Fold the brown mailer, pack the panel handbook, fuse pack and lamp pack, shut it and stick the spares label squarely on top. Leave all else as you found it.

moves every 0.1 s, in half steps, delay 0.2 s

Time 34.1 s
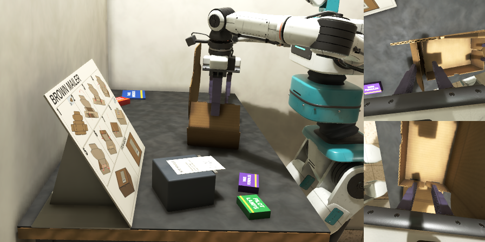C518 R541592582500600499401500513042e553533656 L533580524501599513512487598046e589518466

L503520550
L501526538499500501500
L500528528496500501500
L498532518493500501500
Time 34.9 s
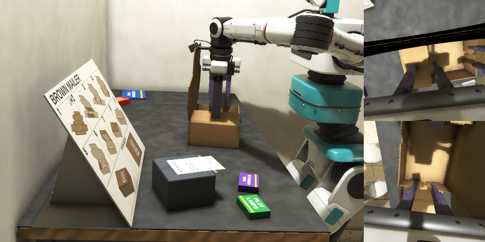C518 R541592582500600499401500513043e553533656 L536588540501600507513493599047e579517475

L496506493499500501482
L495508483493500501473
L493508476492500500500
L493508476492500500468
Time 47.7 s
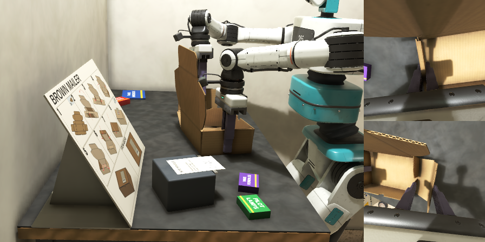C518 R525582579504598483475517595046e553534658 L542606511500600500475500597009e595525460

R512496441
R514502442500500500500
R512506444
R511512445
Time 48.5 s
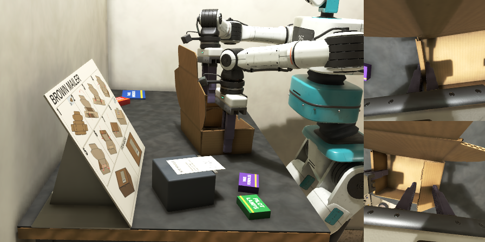C518 R530582557503599488475513596047e553530635 L542606511500600500475500597009e595525460

R502532487507500502500
R499524493504500501500
hold
hold
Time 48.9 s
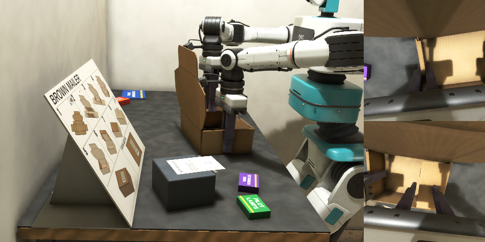C518 R531588553502600493475507597046e555531628 L542606511500600500475500597009e595525460

hold
R497504506503500500482
R494506514507500502474
R493508521510500502500
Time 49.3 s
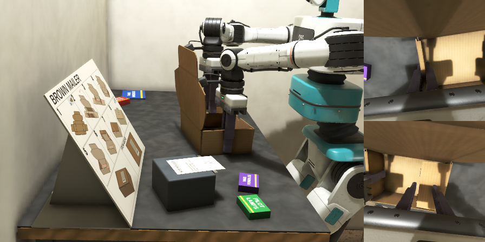C518 R531588553501600494475506597046e555532627 L542606511500600500475500597009e595525460

R491508522507500502468
R493506515
R496504507503500500500
hold
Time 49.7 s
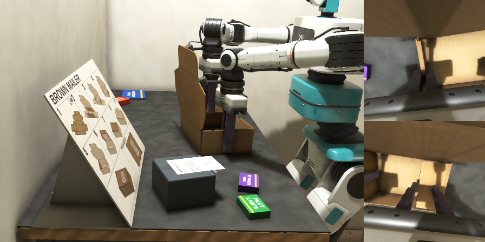C518 R530589557500600499475501597046e555531627 L542606511500600500475500597009e595525460

hold
hold
R497502503500500500524
R494502514504500501500
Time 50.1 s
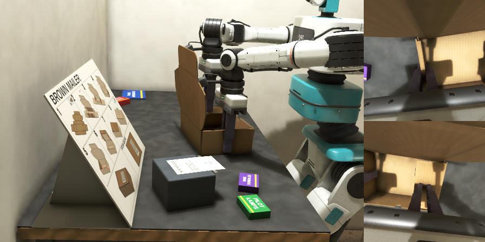C518 R530589557500600500475500597014e555531627 L542606511500600500475500597009e595525460

R491502525510500502540 L503518500500500500513
R491500528510500502540 L501510501
R491500528507500502540 L500500503
R491500525503500500540 L499498504
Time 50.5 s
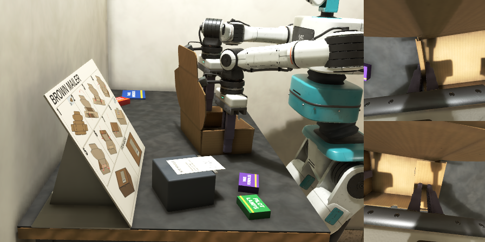C518 R530589560499600503475496597014e555530628 L542606511500600500475500597009e595525460

R493502521500500500525 L499490504
R497514511 L500462500
R500524503497500500488 L500428500
R501532496 L500406500
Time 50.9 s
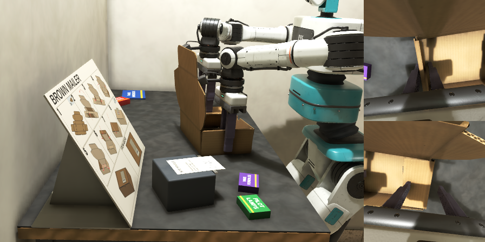C518 R528589565498600506475494597080e554530632 L542605511500600500475500597022e595524460

R502534493500500500476 L501402504501496499478e510462502
R502536493e502512493 L504434530514470500500
R502536493500500500494 L505472557525442500500
R501532499 L505492568531428500500
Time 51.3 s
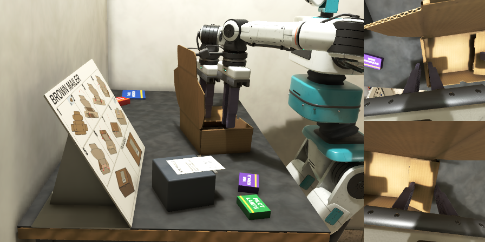C518 R528595565498600505475495597055e554534633 L542587512499600500474499596022e597518460

R501532501500500500490 L505494571535426502500
R499530504501500499491 L505494571535426502500
R499526504501500499490 L502492568535426502500e526504486
R498520507 L500490566534426503500
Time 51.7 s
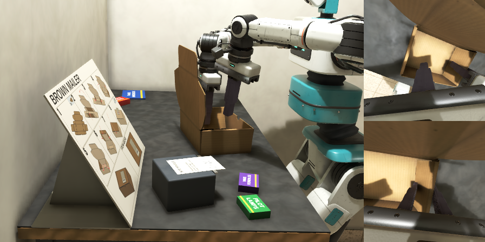C518 R528602565499600505475495597040e554537633 L543582527491597523427478565000e600519458

R497512511500500500478 L502488565533426502500
R497506511499500501500 L502488562534426501500
R497504508497500500490 L499492562533428502500
R497506511497500500490 L493502573530434502500
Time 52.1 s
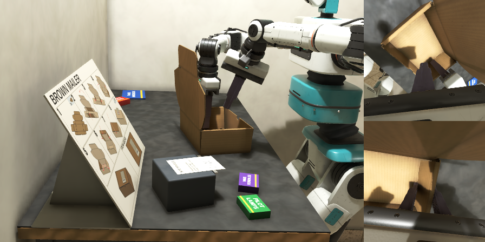C518 R528605566499600504475496597031e554539633 L543580541472589535406467511000e605520456

R497506511497500500490 L489512589525444500500e422498543
R497506508500500500490 L483526600517464500500e397508563
R497504506500500500480 L477538600508486500500e397512578
L485528565e437506553
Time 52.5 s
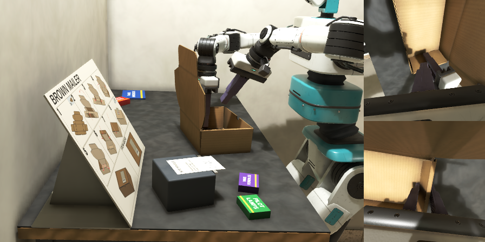C518 R527606568500600499475501597027e553540638 L542581559455582536413468463000e596519460

L494510523
L499500499501498501500
L499500496
hold
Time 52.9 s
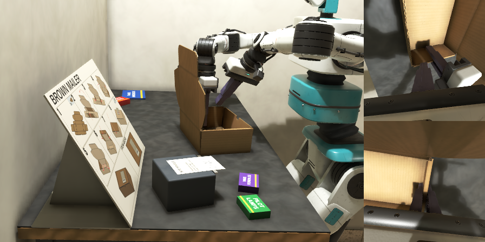C518 R527606568500600499475501597010e553540640 L539586570454581536414469460000e581520472

hold
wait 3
R501502501 L500500500
hold
hold
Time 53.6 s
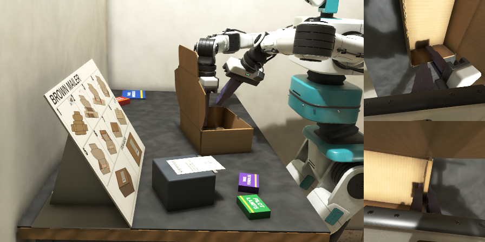C518 R527606568500600500475500597009e553540639 L539586570453581536414469459000e581521472

hold
L500518500
L500536500
L500542500
R501502499500500500505 L501542499
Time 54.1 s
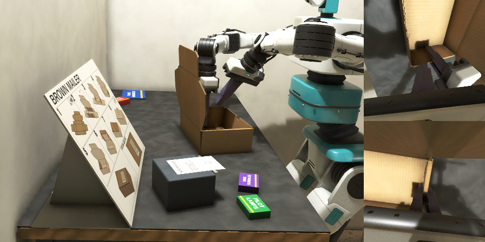C518 R527606568500600500475500597009e553540639 L539587570453581536414469459000e581522472

L501542499
hold
hold
hold
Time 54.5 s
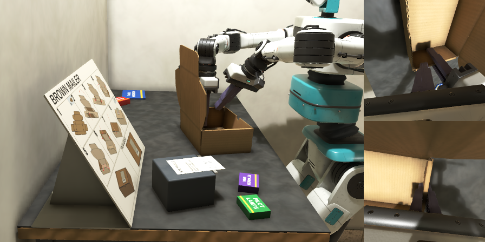C518 R527606568500600500475500597010e553540639 L539590570451579538415467459000e581525471

hold
hold
hold
R493500498
hold
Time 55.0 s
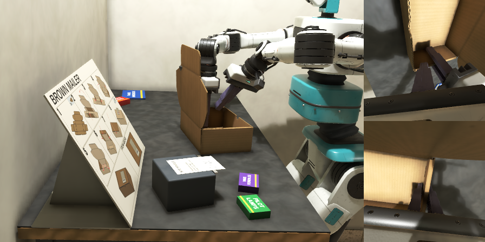C518 R528606568500600500475500597014e553540639 L539590570451578539415467459000e581525471

hold
hold
R497502500500500500508 L501512496
L502488493494500491540
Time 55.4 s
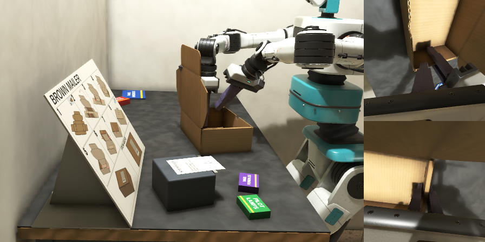C518 R527606568500600500475500597014e553540639 L539590570451578539415467459000e581525471

R499500501 L504458487e513460496
R500490500 L507434473e531456481
R500460500 L514444451
R500428500 L518464430
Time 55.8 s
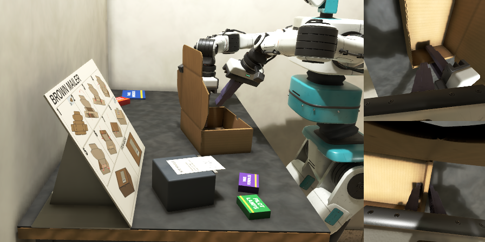C518 R527606568500600500475500597023e553540639 L539586569454581537414469459000e583521470

R501406499 L520474420
R501404499 L520476425
R500438500 L513486454
R500480503
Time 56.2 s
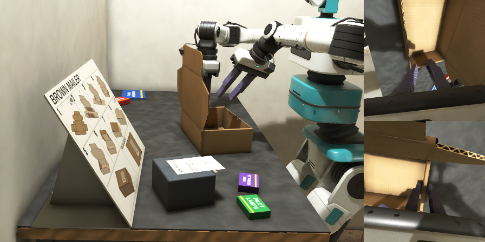C518 R527589568500600499475500597022e553533639 L544576553454580537414469459040e598520459

R499500501
hold
R504502507e500494511
R518498544
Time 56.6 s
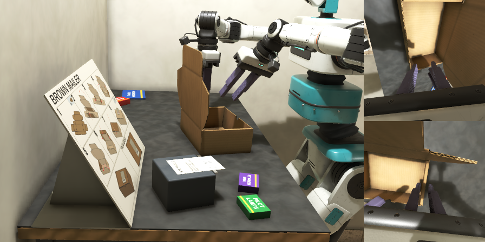C518 R527584568500600500475500597022e553529638 L545575549454581537414469459040e605521455

R530494585
R537492604
R539492607
R541492605e522498606
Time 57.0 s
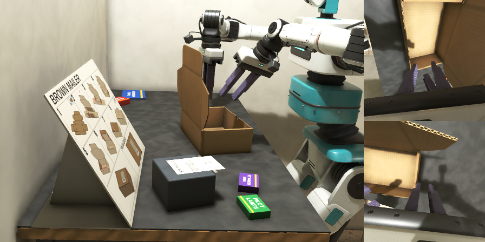C518 R531583580499600499475500597022e553529648 L545575549454581537414469459040e605522455

R541492605e532480608
R539492607e541480605
R538494600e545488595
R524498563e530498557
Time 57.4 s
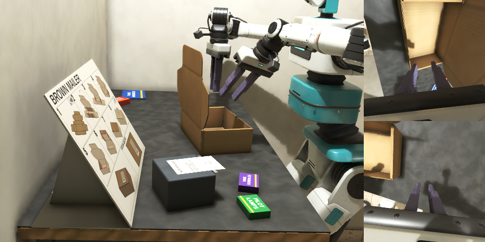C518 R540581603499600499475501597022e557528672 L545574549454581537414469459040e605521455

R508498523
hold
hold
L500500500
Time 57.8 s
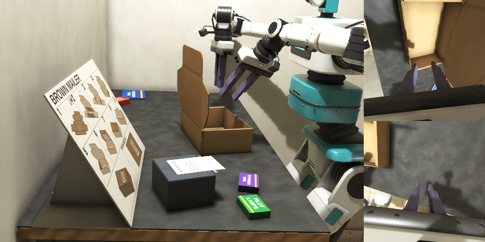C518 R544580614499600499475501597022e564527686 L545575549454581537414469459040e605521455

hold
hold
R501500501
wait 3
B500500504
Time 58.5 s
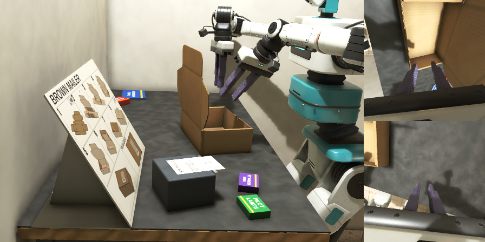C518 R544580614500600500475500597022e564527686 L545575549454581537414469459040e605521455

B501500514
B503500529
R500500497 L500500497 B505500543
B506500555
R500500497 B507501564
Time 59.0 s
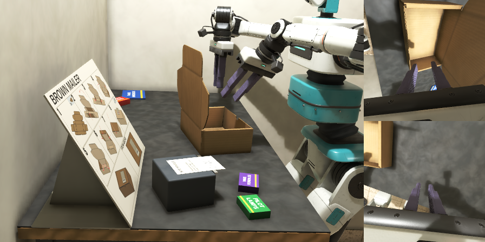C518 R542580610500600500471500596022e559527682 L546575545452581535416469456040e610521454

B507501570
B507500572
B507500571
B507500566
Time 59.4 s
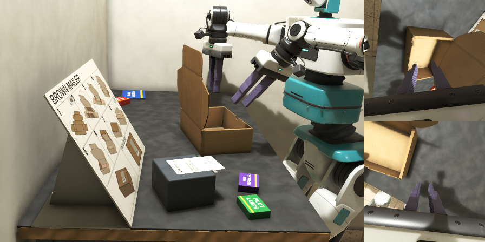C518 R537580589500600500453500588022e540527663 L553575526447581525426469441040e633521449

B506501557
B504501545
B503500532
R500500503 B502500518
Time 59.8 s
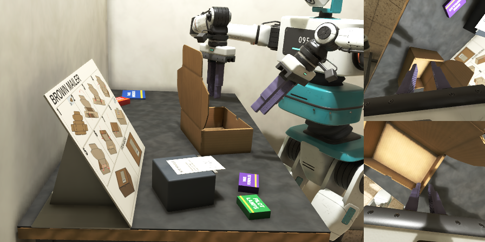C518 R536580567500600500437500577022e524527640 L563575509443581514439469427040e658521449

hold
L499500501
hold
hold
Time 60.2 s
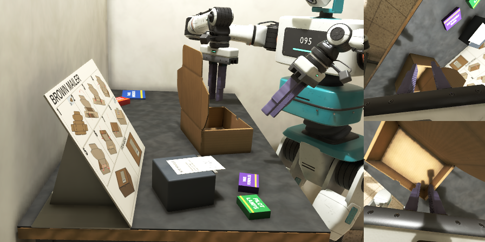C518 R536580560500600500432500573022e520527632 L568575503442581510444469423040e666521449

hold
R468500545501490499540 L488506456495510489530
R438502591503480500540 L475512410489522480500
R425504609504476499540 L468514395488526476500
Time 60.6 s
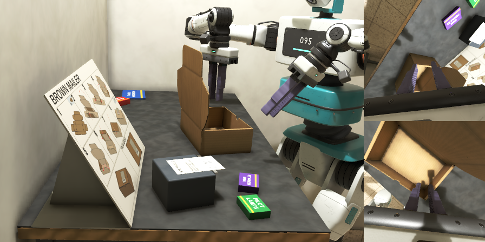C518 R536580561500600500432500573022e520527633 L567575504442581511443469424040e665521449

R425502606504474499540 L469512393486526474500
R426500605504476499540 L471512392486526474500
R426502608504476499540e534502581 L471512392485526476500
R426502608506476500537e536498571 L471512392485526476500
